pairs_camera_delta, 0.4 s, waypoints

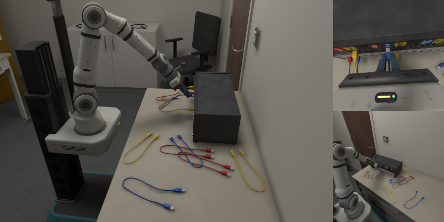R 113 -87 1376, 65 69 33, -10 51 -86, 12. Base. Camera 745, -1 -86 -51

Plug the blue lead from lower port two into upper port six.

position x=+12 y=+0 z=-1 rotation rx=+0.0 ry=+0.0 rz=-0.3 grip=-12
